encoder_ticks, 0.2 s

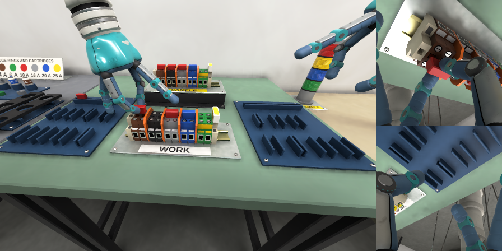R joints 95 71 -94 112 -69 63 51, 427 -223 139, -2 24 -97, -100 -5 0, 46, tips 0 -30 123, 92 0 112, 0 30 123, -96 0 109. L joints 75 57 -75 115 -90 70 68, 403 149 73, -1 -24 -97, 100 -8 1, 6, tips 0 9 122, 75 0 121, 0 -10 122, -84 0 118. Torso joints 456. Base. Head 7 36. Camera 163 11 209, 80 10 -59, 13 -99 0
3134,2851,980,3320,1260,2765,2628,46,0,-30,123,92,0,112,0,30,123,-96,0,109,2898,2692,1194,3356,1021,2842,2820,6,0,9,122,75,0,121,0,-10,122,-84,0,118,456,0,0,2048,2133,2457

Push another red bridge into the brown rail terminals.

3134,2850,980,3320,1260,2764,2628,46,0,-30,123,96,0,108,0,30,123,-96,0,109,2888,2686,1188,3353,1007,2834,2819,0,0,-13,105,76,0,121,0,23,94,-84,0,118,456,0,0,2048,2133,2457
